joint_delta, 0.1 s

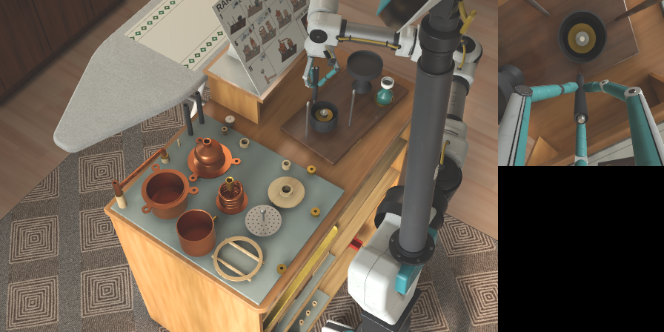R joints 102 77 -92 102 91 -92 -1, 542 -518 113, 4 0 -100, 90 43 3, 10, tips 0 -12 199, 9 5 198, -11 6 198. Torso joints 281. Base. Camera -146 678 1615, 37 -45 -81, -81 -58 -4

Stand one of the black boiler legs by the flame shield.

R484503494503492521500490t499506498i487495495m515493494 B500500500
